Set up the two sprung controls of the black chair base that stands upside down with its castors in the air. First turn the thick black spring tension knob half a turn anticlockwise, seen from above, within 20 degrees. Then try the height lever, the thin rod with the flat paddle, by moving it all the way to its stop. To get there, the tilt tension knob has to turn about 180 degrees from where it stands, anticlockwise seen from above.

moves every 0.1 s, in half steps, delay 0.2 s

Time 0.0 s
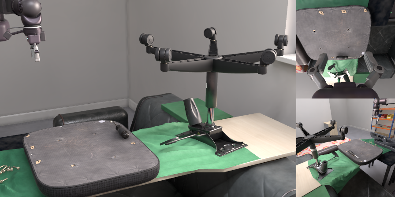C518 R395573619500600500458500591070e381525639

hold
R510500510500502497500
R524500524500504494500
R541500544501508493500
R557498561503512489500
R569498570503514486500
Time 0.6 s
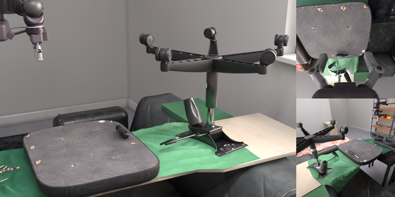C518 R398573622503600500460501592070e382525641

R573498574502514484500
R573496574502516484500
R573496574503516483500
R573494574503516483500
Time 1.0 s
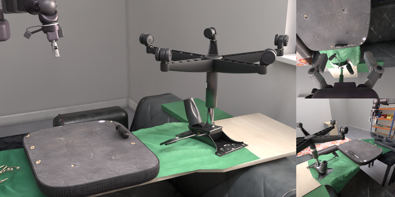C518 R413573638513599501470503595070e389525654

R574494576503514483500
R576494574503514483500
R576492571503516483500
R574490570503516483500
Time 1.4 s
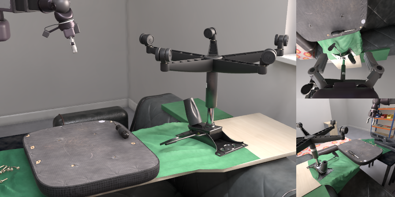C518 R429572654524597501481504598070e397525668

R574490573503516483500
R574490573503516483500
R576488571502516482500
R574488570502516482500
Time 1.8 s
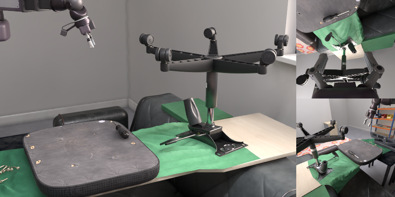C518 R445570670536593499494504600070e405525682

R576488571503516483500
R572488567503514483500
R565488560502514484500
R551490548502512487500
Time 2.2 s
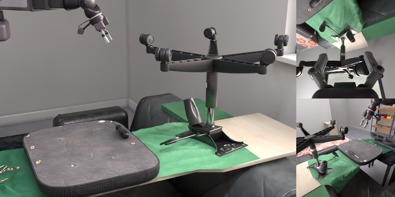C518 R461568685547588495506502600070e414525696

R539492537501508490500
R524494521501504493500
hold
hold
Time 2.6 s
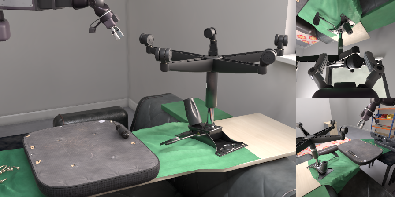C518 R471566695553584492514500599070e421525707

R500500500
hold
hold
hold
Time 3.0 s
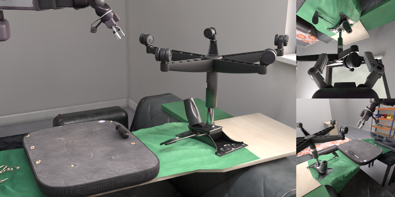C518 R471566695554584492514500599070e422525708

R501500501
hold
hold
hold
hold
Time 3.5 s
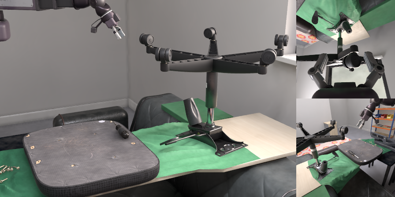C518 R472566696554584492514500599070e422525708

R500504500
R500512500e500512500
R500522500e500522500
R500530500e500530500
R500536500e500536500
R501544499e503540500
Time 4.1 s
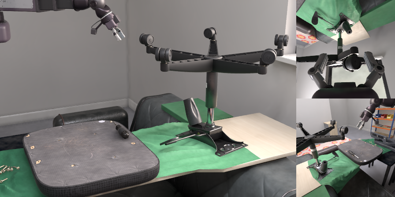C518 R472568696554584492514500599070e422527708

R500550500e504544499
R500558500e506544500
R500556500e504544499
R500554500e503544500
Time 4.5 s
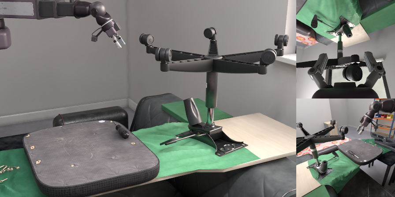C518 R472578696553584492514500599070e423538708

R500554500e501544501
R500554500e501544501
R500554500e500544500
R500552500e500544500
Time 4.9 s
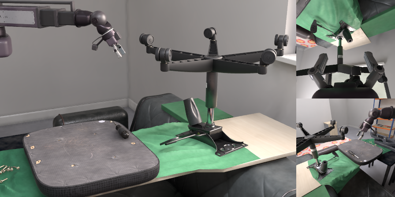C518 R472587695552585492514500599070e423546708

R500552500e500544500
R500554500e501544501
R500554500e503544500
R500554500e501544501
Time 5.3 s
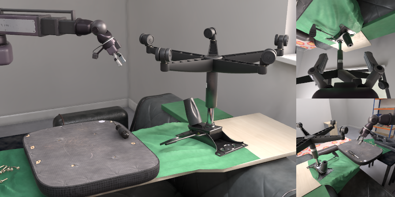C518 R472597695553585492514500599070e423556708

R500554500e501544501
R500554500e501544501
R500554500e501544501
R500552500e500544500
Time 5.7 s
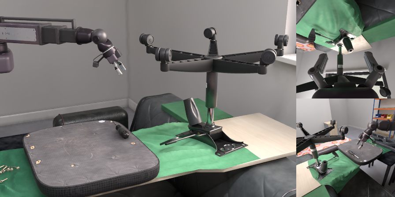C518 R472607695552585492514500599070e423566708

R500554500e503544500
R500554500e501544501
R500554500e503544500
R500554500e501544501
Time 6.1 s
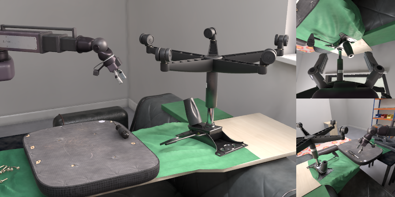C518 R472618695552585492514500599070e423578708

R500552500e501544501
R500552500e501544501
R500554500e503544500
R500554500e503544500
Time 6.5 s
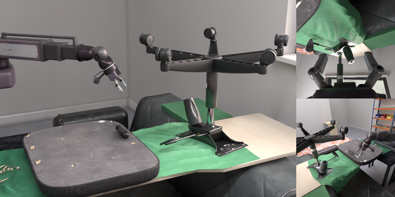C518 R472627695553585492514500599070e423586708

R500552500e500544500
R500544500e499544501
R500536500e496540501
R500524500e499526501
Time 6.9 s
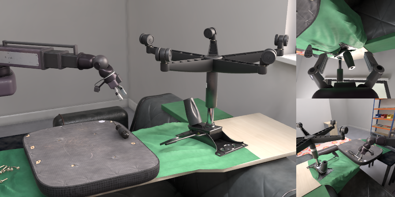C518 R472637695553585492514500599070e423596708

R500512500e500512500
hold
hold
R504500501500502500500
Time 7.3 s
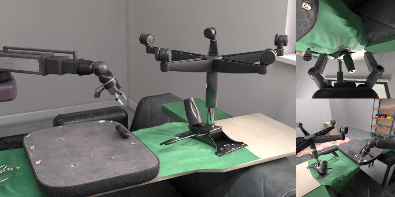C518 R472643695554584492514500599070e422602708

R521502502499506501500
R541504505499508504500
R566506510499514507500
R586508513497518508500
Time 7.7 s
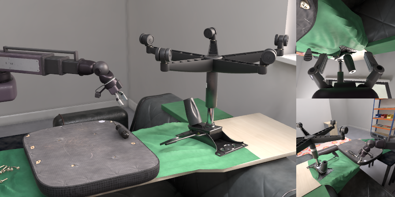C518 R473643696553584491516500599070e424602709

R596508515497522508500
R597506516497522508500
R597506519497522508500
R599506518497522511500
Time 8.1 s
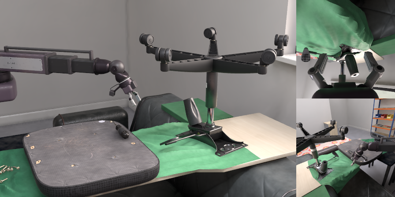C518 R490644698547587483529503596070e443602713

R599506515497522511500
R597504514497522508500
R590502504497518506500
R583502496499512504500
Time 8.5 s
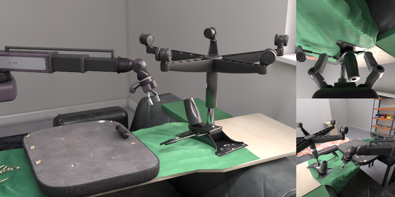C518 R511646702536590474544508590070e469602719

R565502486500508503500
R545500481
R528500480
R521500485
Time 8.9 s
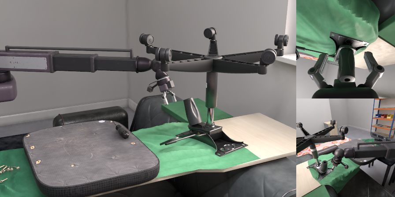C518 R529646702530591470552511584070e490602720

R513500493
hold
hold
hold
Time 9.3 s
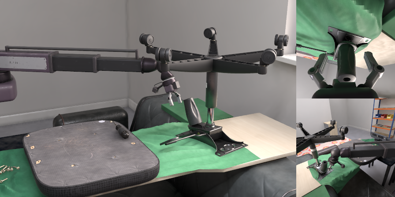C518 R534646698530591470553511584070e495602717

hold
hold
R499500499
hold
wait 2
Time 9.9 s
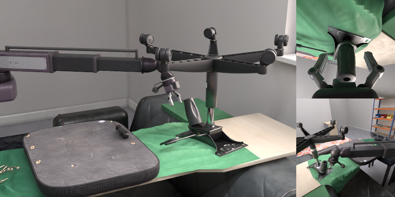C518 R534646698530590470553511584070e495602717

R511500492
R526500483
R538500476
R544500473
R543500475
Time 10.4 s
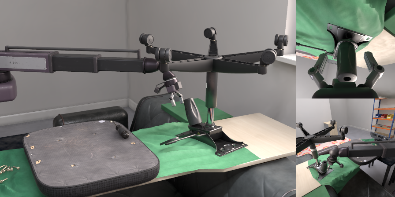C518 R537646696530590470553511584070e497602716

R537500478
R528500483
R521500485
R514500489
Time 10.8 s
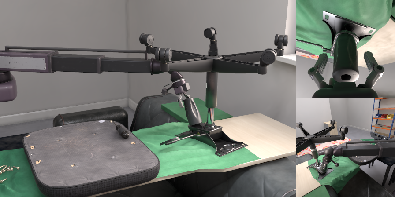C518 R546646691530591470553511584070e506602711

R511500492
R509500494
R506500497
R503500500500500500470
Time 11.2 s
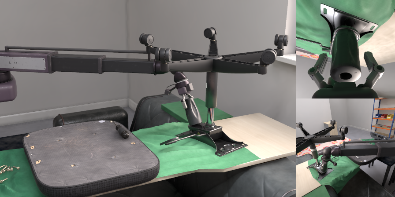C518 R549646689530591470553511584070e510602708

hold
R500500500
hold
hold
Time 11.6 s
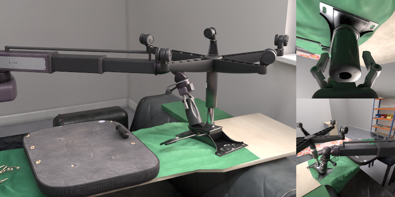C518 R550646689530591470553511584060e511602708

hold
R500500500499496501500
R501500499493480507500
R500500500486458514500
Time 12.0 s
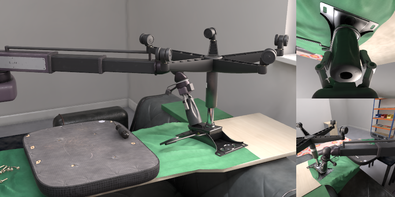C518 R550646688530591470552511584055e511602708

R501500501477434522500
R501500501474418528500
R501500501471412531500
R501500501470410532500
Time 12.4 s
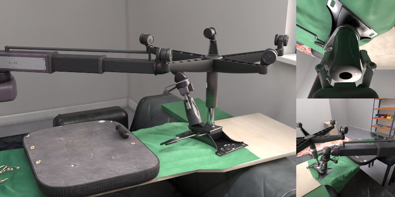C518 R550646688530590469520526595055e511602708

R501500504470408532500
R501500504471408531500
R501500504471410531500
R501500504471410531500
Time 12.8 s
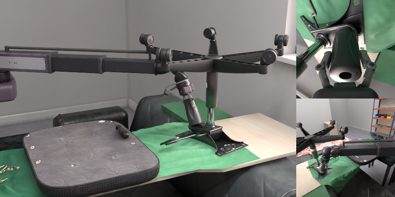C518 R550646688529590469454542579054e511602708

R500500506470408532500
R500502506470408532500
R500502506471410531500
R500502506471410531500
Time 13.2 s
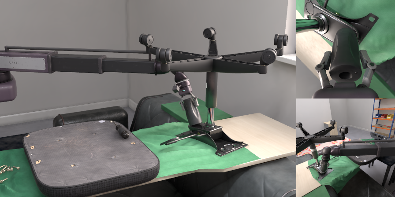C518 R550646688530590469411538525054e511602708

R499502504470410532500
R500502503470410532500
R500500503470410532500
R500500503471412531500
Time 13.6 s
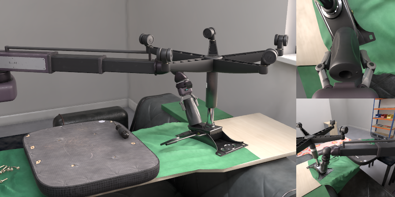C518 R550646688530590469410516460054e511602708

R500500503474424528500
R501500504479440521500
R501500504486462514500
hold
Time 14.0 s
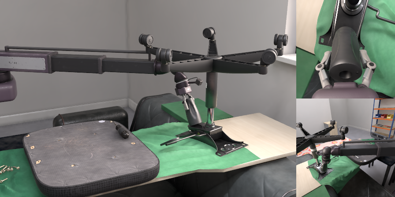C518 R550646688530590470446490417054e511602708

hold
R500500500500500500500
hold
hold
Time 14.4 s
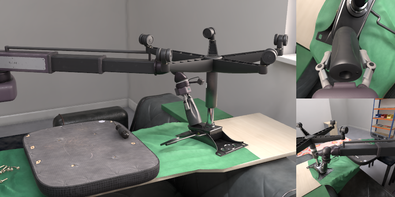C518 R550646688530590470455485412054e511602708

hold
R500500500
hold
hold
hold
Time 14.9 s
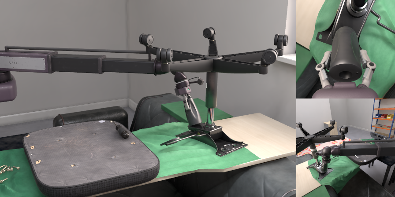C518 R549646688530591470455486412054e511602707

hold
R501500501499500501517
hold
hold
hold
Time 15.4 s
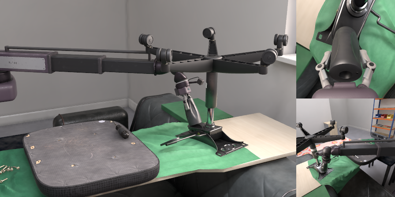C518 R549646688530591470455486412054e510602707

hold
hold
R491500506
R480498517499498501500
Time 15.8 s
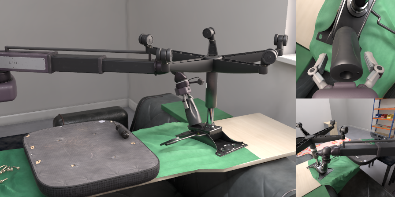C518 R550646688530591470455485412070e511602707

R463498525497498500500
R446498525499500499500
R436496501499506496500
R437492461497512491500
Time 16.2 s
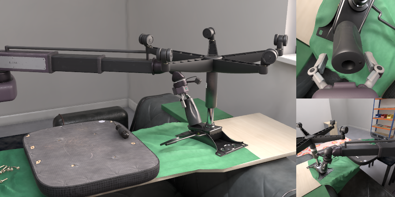C518 R545646691530590469456484412070e507602711

R445492427496516487500
R454492413496518487500
R463488411494518486500
R470484412493520484500
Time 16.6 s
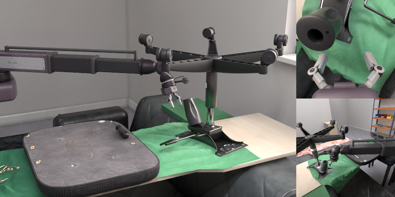C518 R532645684533588465448485416070e492602707

R482482425495520480500
R499480448496520476500
R512478466496520473500
R517476475495520472500
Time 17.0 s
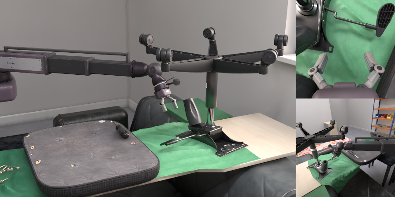C518 R526642666537582457435490424070e484602694

R519476476495520472500
R517476478497518472500
R516474476497518472500
R513470476496518473500
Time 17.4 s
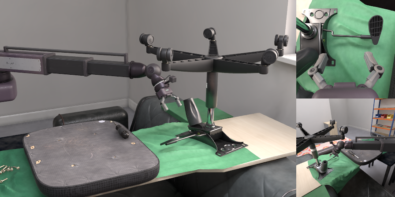C518 R529637659546572448424502435070e483602692

R510470476496518473500
R507470476496520470500
R506470475496520470500
R504470476496518473500
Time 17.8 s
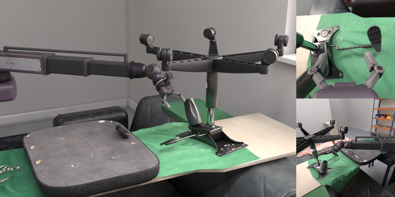C518 R532631654552561440418517446070e483602691

R503472477496516476500
R500476480497514480500
R499482484499512484500
R499486490499508487500
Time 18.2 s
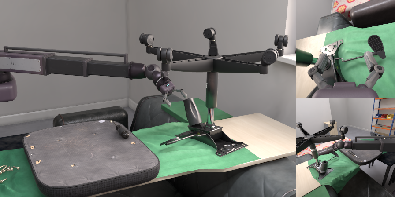C518 R533626649555548431416533456070e483602690

R500490494499504493500
R500496497500502497500
hold
hold
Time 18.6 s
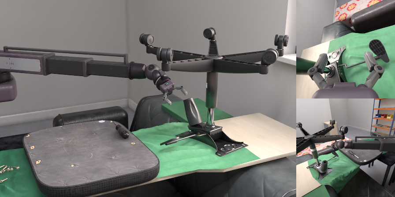C518 R533623647555542427417540461070e483602690

hold
R499506501
R499516501e499516501
R500530500e500530500
R501542499e501540499
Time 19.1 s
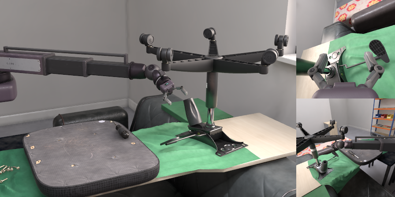C518 R533623647554542427417541462070e483604690

R500552500e501544499
R500556500e501546499
R500554500e501544499
R500554500e501544499
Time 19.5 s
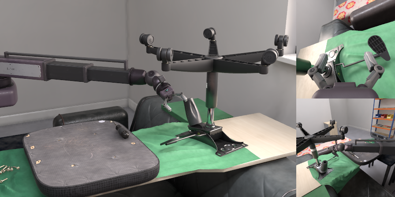C518 R533631647554543428417541462070e483610690

R500550500e500544500
R500550500e500544500
R500550500e501544501
R500550500e501544501
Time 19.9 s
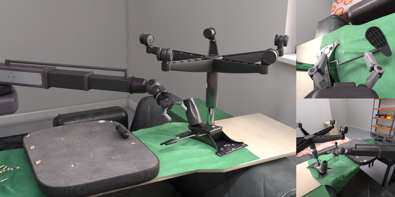C518 R533642647554544428417541462070e483620690

R500550500e501544501
R500550500e501544501
R500550500e501544501
R500550500e501544501
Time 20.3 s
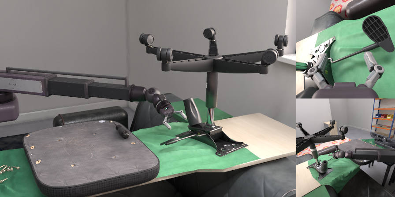C518 R533652647554544428417541462070e483630690

R500546500e501544501
R500536500e500542503
R500522500e500528503
hold
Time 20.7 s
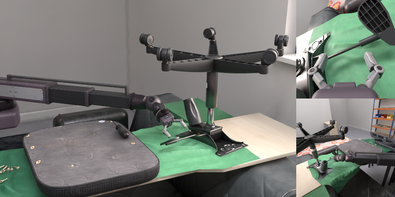C518 R533662647554543428417541462070e483640690

hold
R507502487501498501500
R514508475504496504500
R517512472507496504500
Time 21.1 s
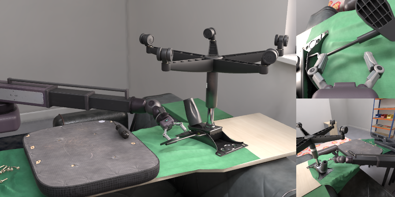C518 R533664647554542427417541462070e483644690

R517514478507498504500
R514514480507500504500
R513512482506500506500
R507508487499498510500
